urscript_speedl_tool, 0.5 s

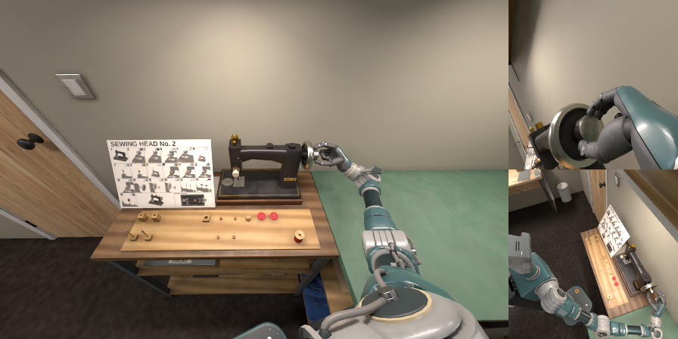R 255 437 541, -100 0 -1, -1 -52 85, 41, tips 16 18 125, 24 74 125, 6 74 126, -10 40 66, -21 39 59. Base. Head -21 44. Camera 653, 0 69 72, 100 0 0

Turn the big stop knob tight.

speedl(in_tool([0.001, 0.000, 0.000, 0.00, 0.00, 0.40]), a=5)
rq_move(193)
set_thumb([0.003, 0.035, -0.010])
set_index([-0.002, -0.015, -0.004])
set_middle([0.000, -0.015, -0.006])
set_ring([0.000, 0.000, -0.006])
set_little([0.001, 0.000, -0.006])
set_base([0.000, 0.000, 0.000])
set_head([0.00, 0.00])
